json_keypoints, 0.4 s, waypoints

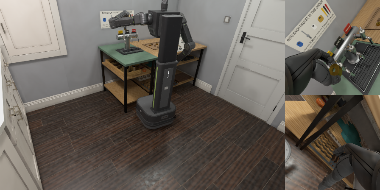R 164 -299 601, -7 -18 -98, 99 13 -10, 81, tips 13 -10 103, 18 89 104, 3 90 105, -11 90 102, -24 88 86. L 560 207 1077, 0 0 -100, -98 17 0, 29, tips 12 -17 104, 20 -58 105, 6 -59 105, -8 -36 47, -19 -35 43. Base. Camera -1463 990 1515, 74 -39 -55, -44 -90 5
{"right": {"points": [172.7, -276.6, 718.4, 114.4, -305.6, 605.8, 213.6, -292.1, 595.9], "thumb": [12.6, -10.4, 103.3], "index": [17.7, 89.0, 104.2], "middle": [3.4, 89.7, 105.3], "ring": [-10.5, 90.0, 102.2], "little": [-23.6, 87.9, 85.7]}, "left": {"points": [560.3, 206.5, 1197.3, 536.2, 211.0, 1077.3, 584.6, 202.5, 1077.3], "thumb": [12.2, -17.2, 104.4], "index": [19.9, -58.4, 105.3], "middle": [5.7, -59.3, 104.7], "ring": [-8.2, -36.5, 46.7], "little": [-18.6, -35.3, 43.0]}, "base": [0.0, 0.0, 0.000]}

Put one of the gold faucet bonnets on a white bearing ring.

{"right": {"points": [172.2, -276.6, 718.6, 114.1, -305.6, 605.8, 213.4, -292.1, 596.1], "thumb": [12.5, -10.3, 103.3], "index": [17.8, 89.0, 104.3], "middle": [3.3, 89.6, 105.3], "ring": [-10.6, 89.9, 102.2], "little": [-23.7, 87.8, 85.8]}, "left": {"points": [617.0, 203.7, 1179.5, 600.1, 202.3, 1059.5, 634.6, 204.8, 1059.6], "thumb": [13.8, -34.0, 100.5], "index": [19.1, -49.0, 103.4], "middle": [5.6, -53.1, 102.7], "ring": [-8.3, -36.6, 46.6], "little": [-18.1, -34.5, 43.6]}}
